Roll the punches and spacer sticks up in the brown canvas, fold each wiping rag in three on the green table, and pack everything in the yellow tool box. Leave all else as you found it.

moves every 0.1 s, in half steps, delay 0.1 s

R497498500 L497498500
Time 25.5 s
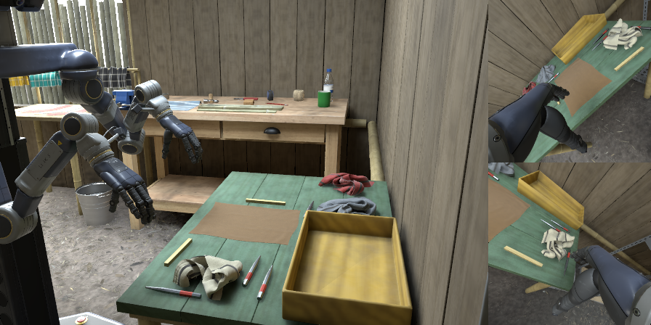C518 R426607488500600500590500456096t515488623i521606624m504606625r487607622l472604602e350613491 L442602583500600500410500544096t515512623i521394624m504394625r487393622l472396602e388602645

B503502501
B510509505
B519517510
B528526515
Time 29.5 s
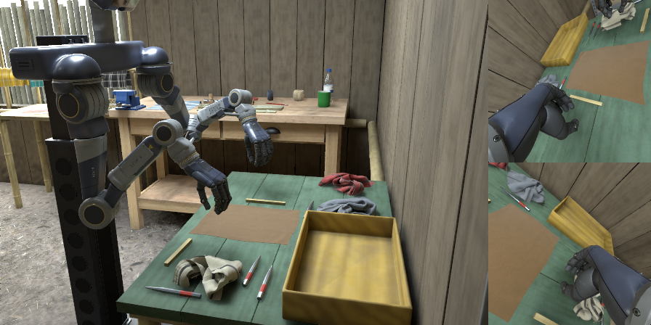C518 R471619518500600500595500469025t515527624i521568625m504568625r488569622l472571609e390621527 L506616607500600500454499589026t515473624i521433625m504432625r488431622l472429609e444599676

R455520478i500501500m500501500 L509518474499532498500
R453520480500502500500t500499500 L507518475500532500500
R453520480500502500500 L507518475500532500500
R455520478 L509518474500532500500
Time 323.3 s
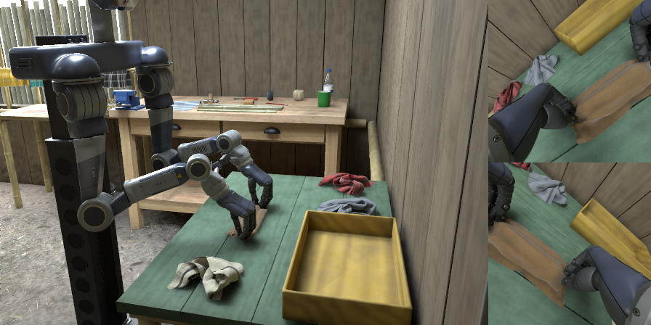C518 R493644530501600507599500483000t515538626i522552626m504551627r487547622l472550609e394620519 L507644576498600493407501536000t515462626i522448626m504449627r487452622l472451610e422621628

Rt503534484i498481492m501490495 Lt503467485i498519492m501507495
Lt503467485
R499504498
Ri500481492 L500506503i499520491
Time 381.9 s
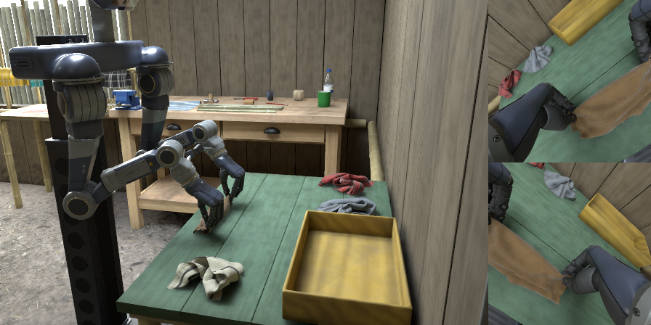C518 R469638537492599509598509484000t515539625i522551626m504551625r487547622l472549609e377619539 L483638584489599497407491537000t515459625i523447627m502452626r487453622l473451610e406619635

L502500499
R498498501500500500500
hold
hold
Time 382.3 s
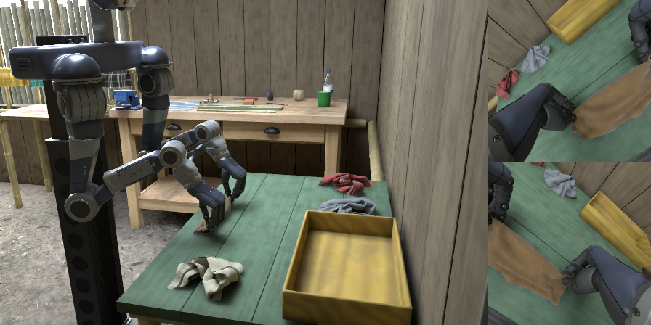C518 R470638536491599509598510484000t515539625i522551626m504551625r487547622l472549609e379620536 L484639584488599497408490537000t515459625i523447627m502452626r487453622l473451610e409620634

hold
hold
hold
hold
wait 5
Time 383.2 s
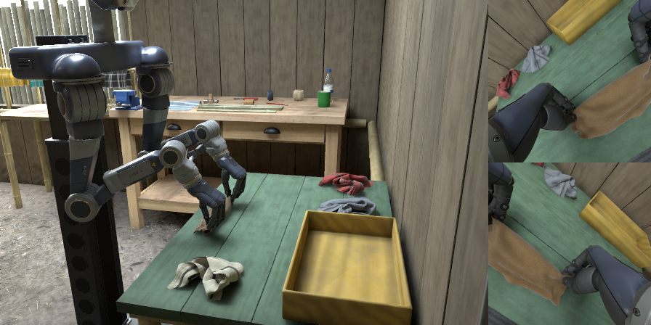C518 R470638537491599509598510484000t515539625i522551626m504551625r487547622l472549609e379620536 L484639584488599497408490537000t515459625i523447627m502452626r487453622l473451610e409620634

hold
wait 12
R500500500 L500498500
R502500499
R506498498 L504500499
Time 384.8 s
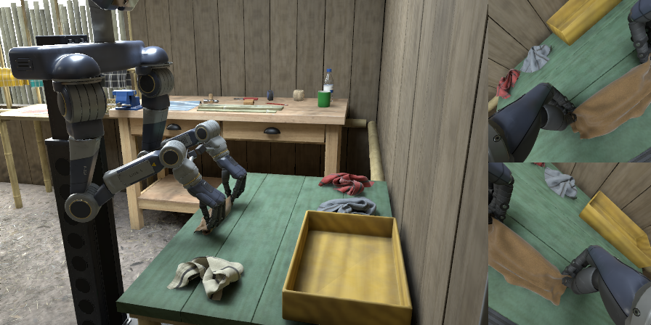C518 R470638536491599509598510484000t515539625i522551626m504551625r487547622l472549609e380620535 L484639584488599497408490537000t515459625i523447627m502452626r487453622l473451610e409620634

R510498496 L511500498
R514500495 L516498497
R516500494 L517498496501500502500
R516498494498500501500 L517500496
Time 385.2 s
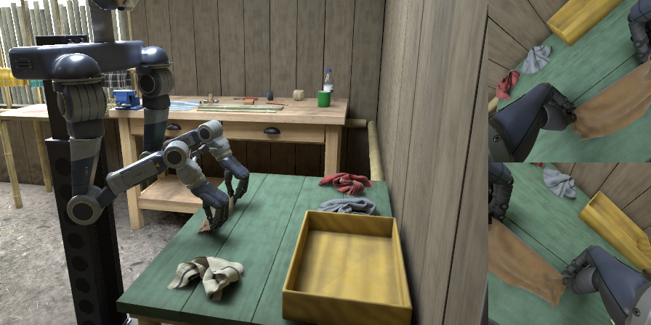C518 R473639536491599509598510484000t515539625i522551626m504551625r487547622l472549609e382620532 L487639583488599497408490537000t515459625i523447627m502452626r487453622l473451610e411620633

R516500494500500503500 L517500498501500502500
R517504496501498507500 L516502497502500506500
R519504494502498509500 L517504496504500510500
R519506494502500511500 L519506494504502510500
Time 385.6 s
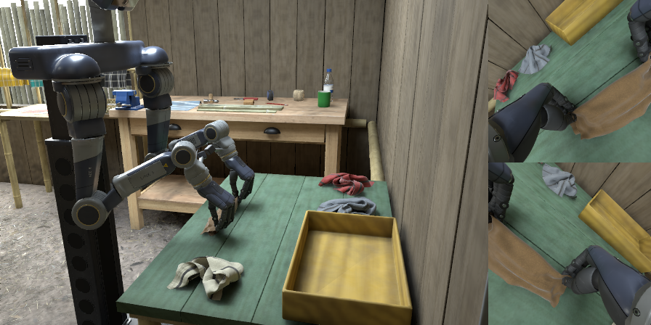C518 R477639535487599509598514485000t515539625i522551626m504551625r487547622l472549609e388621524 L491639582484599499408486537000t515459625i523447627m502452626r487453622l473451610e416621631

R518506493502500511500 L517506496504502510500
R514504495501500510500 L516506497504500510500
R512504495502500509500 L511504498504500507500
R506502498 L507502499
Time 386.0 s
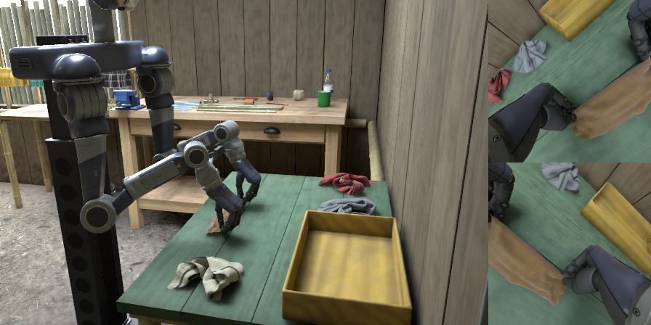C518 R481641533478597511596523485000t515539625i522551626m504551625r487547622l472549609e399619513 L495641581476597502410477537000t515459625i523447627m502452626r487453622l473451610e425621627

R502500499 L503500500501500502500
hold
R500498500498500501500
hold
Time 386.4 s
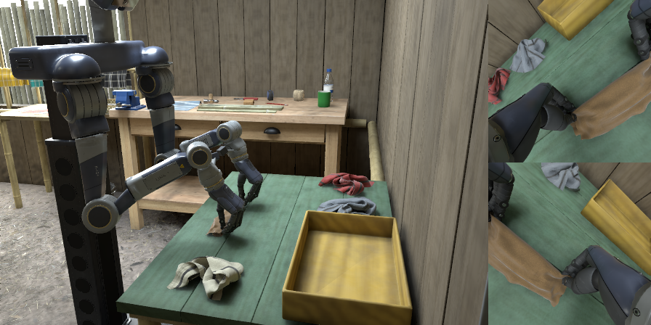C518 R481641533478597511596524485000t515539625i522551626m504551625r487547622l472549609e399619513 L495641581475597502410476537000t515459625i523447627m502452626r487453622l473451610e426621627

hold
R497500500
hold
hold
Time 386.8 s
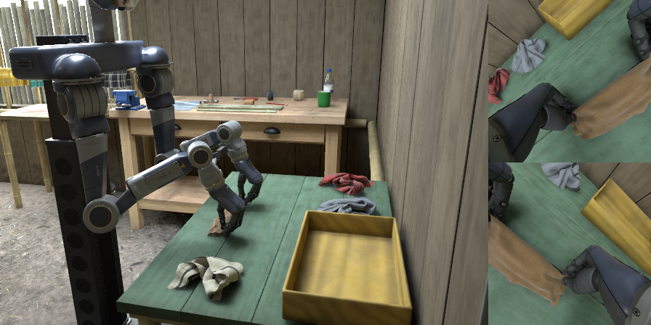C518 R481641533477597511596524485000t515539625i522551626m504551625r487547622l472549609e400619512 L495641581475597502410476537000t515459625i523447627m502452626r487453622l473451610e426621627

hold
hold
hold
hold
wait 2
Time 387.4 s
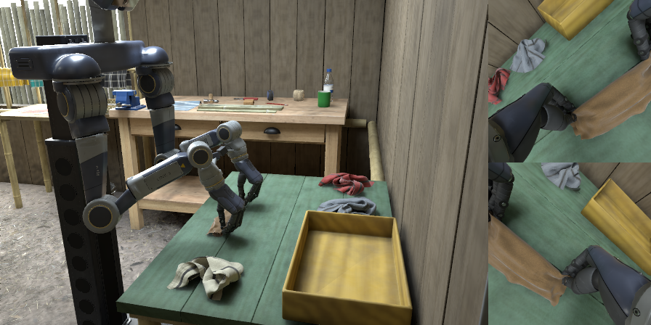C518 R481641533477597511596524485000t515539625i522551626m504551625r487547622l472549609e400619513 L495641581475597502410476537000t515459625i523447627m502452626r487453622l473451610e426621627

R500500500 L500500500
R500504500 L500504500
R503508500 L502506499
R503508500 L502508499
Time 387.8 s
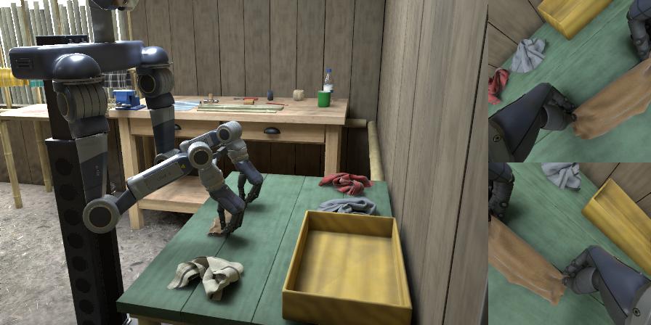C518 R481641533477597511596524485000t515539625i522551626m504551625r487547622l472549609e400619513 L495642581475597502410476537000t515459625i523447627m502452626r487453622l473451610e426621627

R503506500 L503508500
R502506499
L500502500
hold
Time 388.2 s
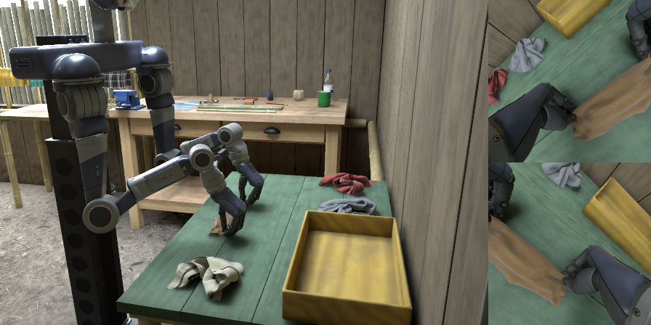C518 R482643533477597511596524485000t515539625i522551626m504551625r487547622l472549609e400619513 L496643581475597502410476537000t515459625i523447627m502452626r487453622l473451610e426621627

hold
hold
Rr500501500 L498500501
Rt502522491i497487495m500497498r500504500l500504500 Lt502479491i497514495m502504497r500496500l499496500
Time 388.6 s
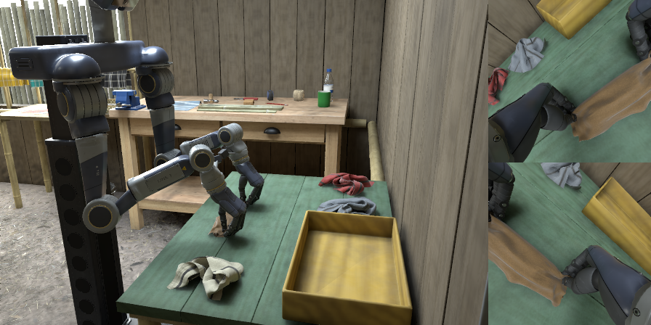C518 R482643533477597511596524485000t515539625i522551626m504551625r487547622l472549609e400619513 L496643581475597502410476537000t515459625i523447627m502452626r487453622l473451610e426621627

Rt500506497i499501499m500505500r500507500l499511501 Lt501496497i498501498m502493499r500490500l498489501
Rt500494499i499510500m500510500r499517502l500516501 Lt500508500i499491500m501488500r500486500l499489500
Rt501492499i500511499m500510500r500512500l500511500 Lt500511500i499493498m501488500r500491500l500489500
Rt501491500i500512498m500508500l501505499 Lt500512501i500491499m501489500r500493500
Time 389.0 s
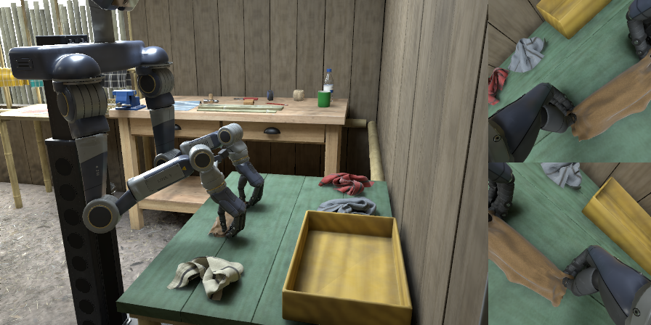C518 R482643533477597511596524485005t515537624i521555627m504558625r487558623l472561610e400619513 L496643581475597503410476537004t515462624i521442626m503444626r487442622l471441610e426621627

Rt500495500i500506499m500503500r501502498l501502499 Lt500505500i500496499m501495499l501496499
Rt500499500i500501500 Li500499500m500499500
Rt500502500i500501500r500498500l500498500 Lt500499500
Rt500507499i500499500m500499500r500497500l500497500 Lt500498500i500499500m500499500r500502500l500502500
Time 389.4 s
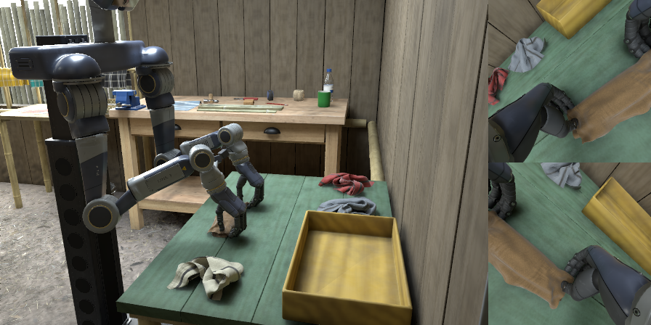C518 R482643533477597511596524485018t515531624i521563625m504563625r488562621l473565609e400619513 L496643581475597503410476537017t515469624i521437625m504437625r487438622l473436609e426621627

Rt501512497i500496499m500497499 Lt500493499i500501500m500501500r500504500l500504500
Rt501515495i500493498 Lt500491498i500503499m500501499
Rt501510497m500497499r500499500l500499500
Rt500503500i500498500m500499500r500499500 Lt500497500r500501500l500501500
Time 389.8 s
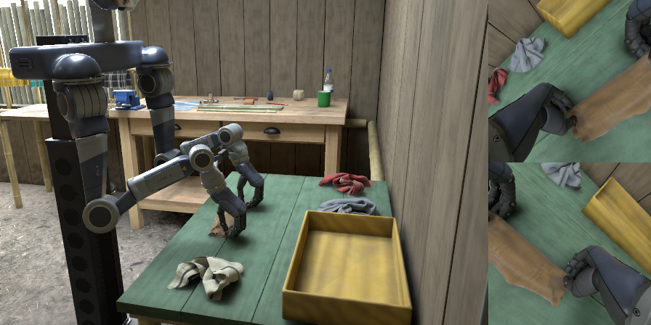C518 R482643533477597511596524485002t516543621i521560624m504560624r488560621l473562609e400619513 L496643581475597503410476537009t515462623i521439625m504438625r487441622l472439609e426621627

Rt500497501i500501500r500499500l500499500 Lt500501500i500499500r500501500
Rt500496502i500501501r500498500l500498500 Lt500503501
Rt500495502 Li500499501r500501500l500501500
Rt499495502i500501501 Lt500503501i500499501m500500501
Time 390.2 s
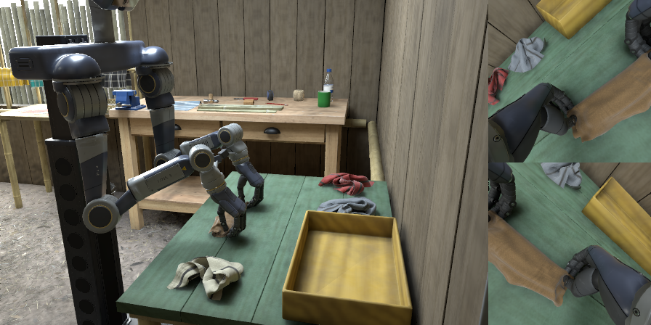C518 R482643533477597511596524485004t516541622i521560624m504560624r488558621l472560609e400619513 L496643581475597503410476537009t515463623i521439624m504438624r487442622l472440609e426621627

Rr500499500l500499500
Ri500501500m500500501r500499500l500499500
Rt500487501i500508500m500509501r500509500l499511500 Lt500502500r500499500l500499500
R498498501t500488501r500509500l500512500 L498498501t500505500i500497500m500497500r500495500l500495501
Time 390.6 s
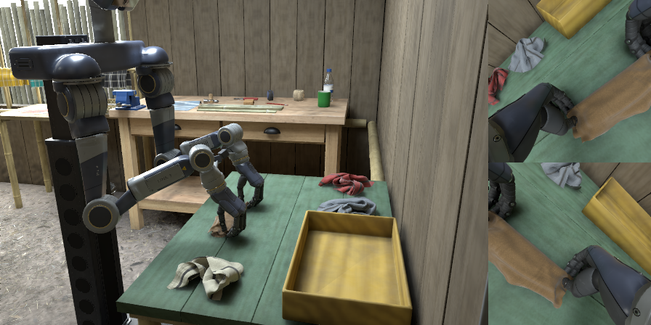C518 R482643533477597511596524485008t515537623i521561625m504560625r488557621l472559609e400619513 L496643581475597502410476537011t515465624i521438625m504438625r487443622l472441609e426621627

R499494498r500509500l500510500 L500494503t500508500i500495500m500494500r500491500l500491501
R499488498r500506500l501504500 L500488503t500508501i500494500m500494500r500491500l500491500
R499482496 L503482503r500493500l500493499
R500478494r500502500 L504478505t500503500
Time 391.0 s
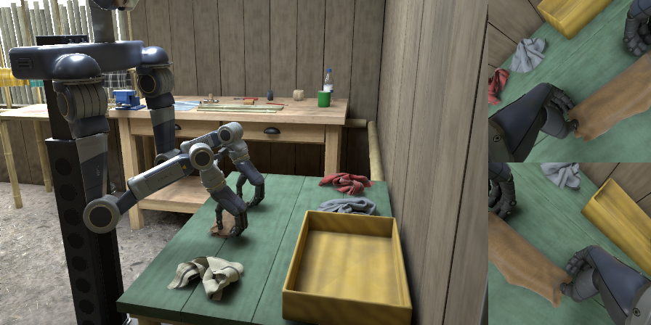C518 R482641532477597510596524485028t515526624i521569625m504569625r487568621l472571609e400619512 L496642581475597503410476537025t515473624i521433625m504433625r487434622l472432609e427620627

R501474492500500497500 L504474507499500498500l500498500
R499470487500500494500 L505470509499500496500
R497466484498500491500 L506464513496500493500
R497460481498500489500 L509460516496500490500
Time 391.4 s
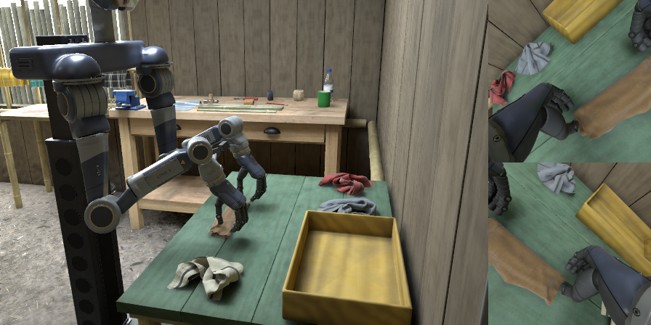C518 R483634529481598510597520485028t515525624i521569625m504569625r487569621l473571609e402618511 L498635583478598501409479537028t515475624i521432625m504432625r487431622l472429609e429620626

R499458480498500489500e498498489 L507458518495500488500
R500458479497500487500e499496487 L509458516495500488500
R500462479498502489500 L509462516495498488500
R500466482498502489500 L509466516495498488500
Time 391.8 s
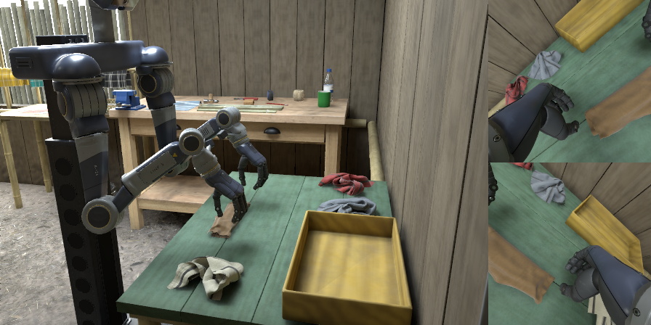C518 R483627525489599508598512484028t515525624i521569625m504569625r487569621l473571609e401618509 L500627586486599498408488538028t515475624i521432625m504432625r487431622l472429609e429620626

R499474487499500490500 L505476512498500491500
R498486494 L502486506
R499494498
L498498501
